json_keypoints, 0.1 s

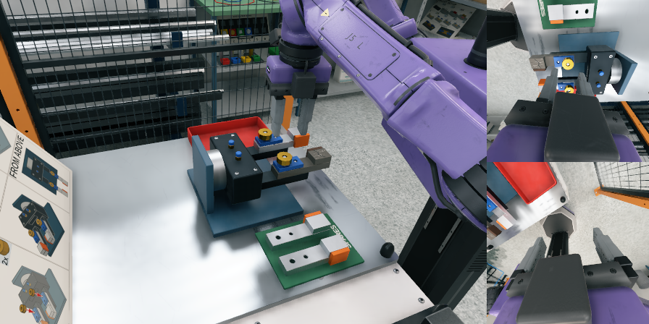R 378 -192 235, 0 0 -100, 0 -100 0, 94. L 447 120 184, 0 0 -100, 99 10 0, 38. Base. Camera 565 640 502, -6 -79 -61, -100 4 5
{"right": {"points": [377.9, -192.4, 354.6, 377.9, -135.3, 234.7, 378.1, -249.3, 234.6]}, "left": {"points": [447.0, 120.1, 304.1, 475.9, 123.0, 184.1, 418.2, 116.9, 184.0]}, "base": [0.0, 0.0, 0.000]}

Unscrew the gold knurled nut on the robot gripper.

{"right": {"points": [378.1, -192.4, 354.5, 378.1, -135.3, 234.6, 378.3, -249.3, 234.5]}, "left": {"points": [447.2, 120.1, 276.9, 476.1, 122.2, 156.9, 418.2, 117.6, 156.9]}, "base": [0.2, 0.0, 0.000]}
